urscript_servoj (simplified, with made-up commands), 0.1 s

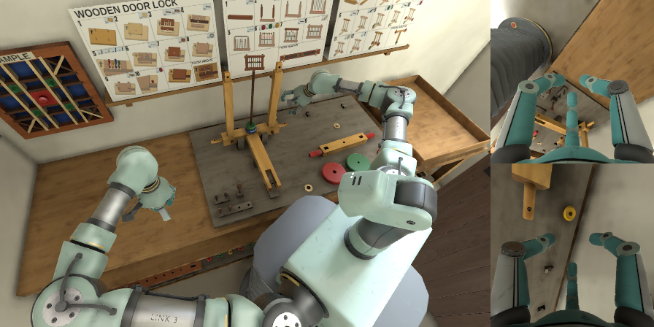R joints 92 72 -101 88 95 -60 74, 580 -519 959, 52 -2 -85, 67 -61 42, 61, tips 0 -38 147, 33 19 147, -33 19 147. L joints 109 46 -97 106 141 -113 -38, 474 231 1074, 0 0 -100, 71 71 0, 27, tips 0 22 146, 19 -11 146, -19 -11 146. Torso joints 383. Base. Camera 85 274 1780, 40 -40 -83, -69 -72 2
right: servoj([1.6051, 1.2618, -1.7605, 1.5284, 1.6628, -1.0456, 1.2916])
right: rq_move(146)
right: set_thumb([0.000, -0.038, 0.147])
right: set_index([0.033, 0.019, 0.147])
right: set_middle([-0.033, 0.019, 0.147])
left: servoj([1.8964, 0.7947, -1.6940, 1.8414, 2.4659, -1.9760, -0.6675])
left: rq_move(207)
left: set_thumb([0.000, 0.022, 0.146])
left: set_index([0.019, -0.011, 0.146])
left: set_middle([-0.019, -0.011, 0.146])
set_torso([0.383])
set_base([0.000, 0.000, 0.0000])

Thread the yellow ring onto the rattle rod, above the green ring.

right: servoj([1.4666, 1.1483, -1.7282, 1.2478, 1.8288, -0.7478, 0.9628])
right: set_index([0.033, 0.020, 0.147])
right: set_middle([-0.034, 0.020, 0.146])
left: servoj([1.8980, 0.7945, -1.6943, 1.8405, 2.4683, -1.9772, -0.6673])
left: rq_move(206)
left: set_index([0.018, -0.010, 0.146])
left: set_middle([-0.018, -0.010, 0.146])
set_base([0.000, 0.000, -0.0001])
